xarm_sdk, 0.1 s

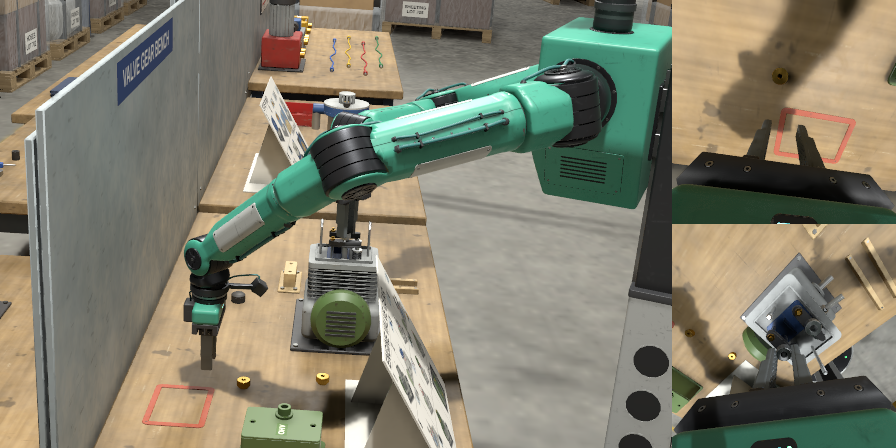R 509 127 236, 1 0 -100, -18 -98 0, 20. L 627 474 67, 0 0 -100, -38 92 0, 35. Base. Camera -214 1908 933, 36 -87 -34, -91 -41 6
right.set_servo_cartesian([509.4, 127.1, 236.1, 180.0, -0.4, -10.3])
right.set_gripper_position(156)
left.set_servo_cartesian([626.7, 474.1, 67.1, -179.7, 0.1, -157.5])
left.set_gripper_position(273)
base.move(0.0, 0.0, 0.0)

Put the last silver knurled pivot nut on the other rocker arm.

right.set_servo_cartesian([507.2, 128.1, 234.2, 180.0, 0.1, -37.8])
right.set_gripper_position(1)
left.set_servo_cartesian([626.5, 474.1, 67.2, -179.7, 0.1, -157.5])
